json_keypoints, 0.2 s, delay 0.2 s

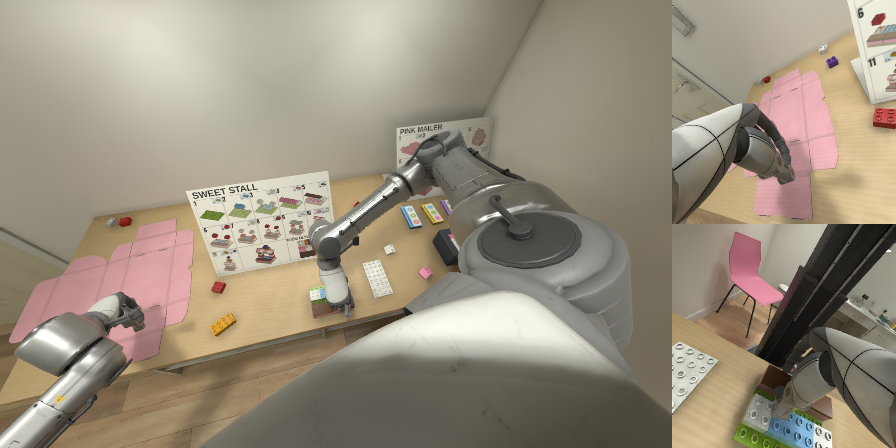R 303 -189 37, -8 -9 -99, -92 38 4, 13, tips 16 31 122, 18 71 124, 7 48 68, -11 46 60. L 539 302 101, -1 0 -100, -99 -13 1, 0, tips 18 -43 122, 21 -56 124, 7 -47 73, -11 -45 65. Base. Head -33 52. Camera 118 -40 734, 51 -33 -79, -54 -84 0
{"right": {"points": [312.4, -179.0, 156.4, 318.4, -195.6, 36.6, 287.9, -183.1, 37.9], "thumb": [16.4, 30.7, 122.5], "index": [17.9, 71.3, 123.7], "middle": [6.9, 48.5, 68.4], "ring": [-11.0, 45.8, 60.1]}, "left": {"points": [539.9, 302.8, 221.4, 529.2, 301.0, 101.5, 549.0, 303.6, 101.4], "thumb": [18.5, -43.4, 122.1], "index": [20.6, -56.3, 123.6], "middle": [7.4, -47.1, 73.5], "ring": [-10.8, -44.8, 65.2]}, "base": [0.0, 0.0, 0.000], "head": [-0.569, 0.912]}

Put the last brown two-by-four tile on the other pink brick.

{"right": {"points": [311.3, -175.6, 155.6, 311.5, -189.6, 36.0, 293.0, -182.0, 36.8], "thumb": [17.4, 39.5, 120.3], "index": [19.1, 63.7, 120.9], "ring": [-11.0, 45.3, 60.6]}, "left": {"points": [540.2, 302.9, 221.2, 529.4, 301.1, 101.3, 549.2, 303.8, 101.2], "thumb": [18.5, -45.4, 121.4], "index": [20.3, -54.2, 122.4], "middle": [7.3, -47.2, 72.8], "ring": [-10.8, -44.6, 64.6]}, "head": [-0.566, 0.912]}
